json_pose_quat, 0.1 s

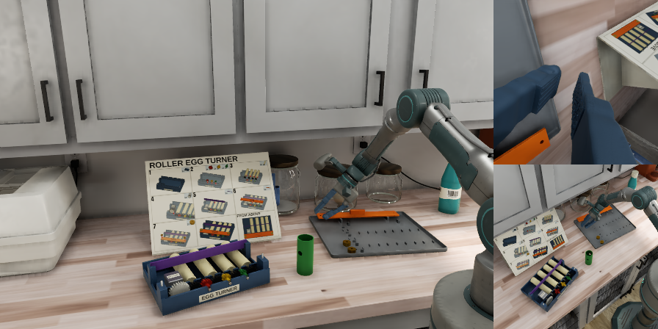R 742 -110 93, 36 54 -76, 66 42 62, 19. Base. Camera -284 816 648, 83 -50 -26, -52 -85 -2
{"arm": {"position": [0.742, -0.110, 0.093], "rotation": [0.048, 0.411, 0.842, 0.346], "gripper": 0.019}, "base": [0.000, 0.000, 0.000]}

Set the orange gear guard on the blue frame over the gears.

{"arm": {"position": [0.751, -0.167, 0.090], "rotation": [0.025, 0.520, 0.776, 0.356]}}
